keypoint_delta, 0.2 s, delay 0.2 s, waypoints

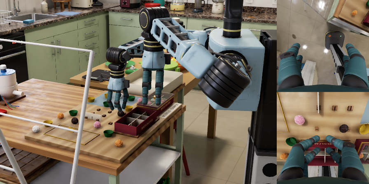R -84 613 1560, 1 100 0, 43 0 90, 15, tips 18 -15 131, 19 16 131, -19 15 131, -19 -15 131. L 45 395 1116, 0 100 0, 11 0 99, 112, tips 19 66 131, 19 -66 131, -19 -66 131, -19 66 131. Base. Camera 708, 0 33 94, 100 0 0

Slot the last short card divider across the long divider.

R391505540500500504496500496t500500500i500500500m500500500r500500499 L500500501 B500500501
